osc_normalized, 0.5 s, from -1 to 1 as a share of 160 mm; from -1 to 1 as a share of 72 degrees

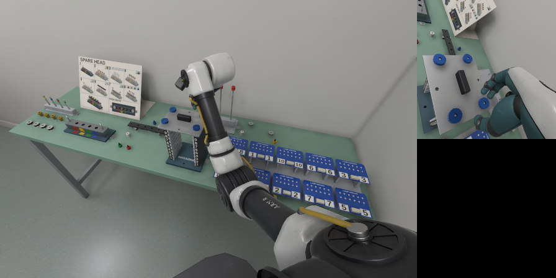R 580 -278 292, 0 0 -100, 100 -4 0, 38, tips 15 20 124, 24 74 125, 7 73 125, -10 40 66, -21 39 59. Base. Head -28 45. Camera 68 -42 713, 62 -33 -71, -47 -88 0

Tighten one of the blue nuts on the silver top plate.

[-0.082, 0.083, -0.021, 0.001, -0.002, 0.271, 0.20, 0.000, 0.000, 0.000, 0.000, 0.000, 0.000, 0.000, 0.000, 0.000, 0.000, 0.000, 0.000, 0.000, 0.000, 0.000, 0.000, 0.000, 0.000, 0.000, 0.000]
